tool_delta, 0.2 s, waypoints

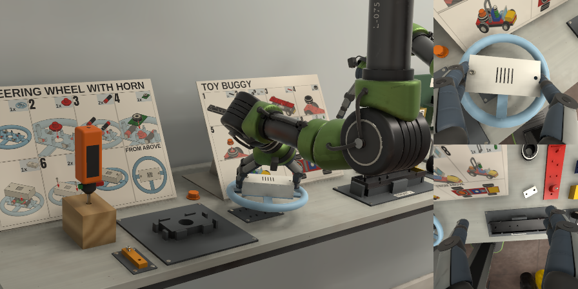R 407 331 1513, -9 99 12, 81 0 59, 126, tips 0 -75 146, 12 74 147, -12 74 147. L 150 450 1247, 3 81 58, 100 0 -4, 110, tips 0 62 146, 12 -65 147, -12 -65 147. Base. Camera 524, 2 28 96, 100 -7 0

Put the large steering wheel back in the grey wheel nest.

R500500500500500500500 L448413463514499482486t500473501i500525503m500527503 B500500500
